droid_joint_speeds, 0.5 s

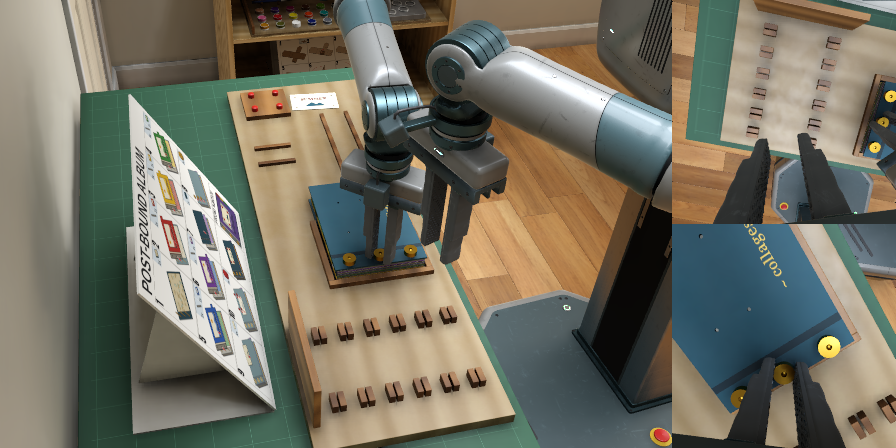R joints 84 4 -98 85 -95 81 -143, 583 89 63, 0 0 -100, -70 72 0, 19. L joints 99 49 -91 106 -83 94 -107, 584 273 245, 0 0 -100, 25 -97 0, 29. Torso joints 754. Base. Camera 959 926 924, -25 -71 -66, -95 31 3

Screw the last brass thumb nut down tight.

[-0.05, 0.00, 0.07, 0.00, -0.06, 0.06, 2.13, 0.90, 0.00, 0.00, 0.00, 0.00, 0.00, 0.00, 0.00, 0.78, 0.000, 0.000, 0.000, 0.000]
